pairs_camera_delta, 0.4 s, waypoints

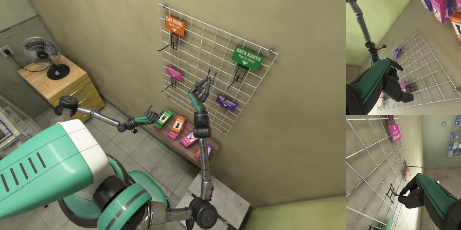R 144 -148 734, 49 -85 -21, -79 -53 31, 0, tips 15 38 125, 16 52 126, 6 44 64, -10 42 58, -22 41 52. L -103 -32 1042, 55 -79 27, -79 -40 46, 52, tips 15 -1 125, 15 -92 126, 6 -43 74, -10 -40 66, -21 -39 60. Base. Camera 1131, 1 -52 -85

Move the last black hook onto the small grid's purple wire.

R: position x=+34 y=+66 z=+59 rotation rx=+0.1 ry=+0.1 rz=+0.0 grip=+1 thumb thumb_x=+0 thumb_y=+9 thumb_z=-3 index index_x=+1 index_y=-8 index_z=-3 middle middle_x=+0 middle_y=+0 middle_z=+0 ring ring_x=+0 ring_y=+0 ring_z=+0 little little_x=+0 little_y=+0 little_z=+0 | L: position x=-3 y=+10 z=+16 rotation rx=-30.1 ry=+5.0 rz=-10.8 thumb thumb_x=+0 thumb_y=+0 thumb_z=+0 index index_x=+0 index_y=+0 index_z=+0 middle middle_x=+0 middle_y=+0 middle_z=+0 ring ring_x=+0 ring_y=+0 ring_z=+0 little little_x=+0 little_y=+0 little_z=+0 | base forward=+0 left=+0 turn_left=+0.0
